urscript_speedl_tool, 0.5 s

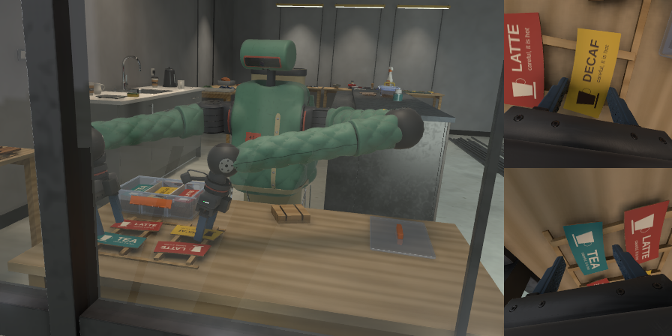R -346 417 1007, 25 97 -6, 25 0 97, 79. L -111 449 1061, -25 97 7, 27 0 96, 65. Base. Camera 1271, 1 25 97, 100 -4 0

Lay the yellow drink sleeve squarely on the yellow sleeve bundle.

speedl(in_tool([0.000, 0.000, 0.000, 0.00, 0.00, 0.00]), a=5) # right
rq_move(73) # right
speedl(in_tool([0.029, 0.011, -0.062, -0.05, -0.02, 0.18]), a=5) # left
rq_move(114) # left
set_base([0.000, 0.000, 0.000])
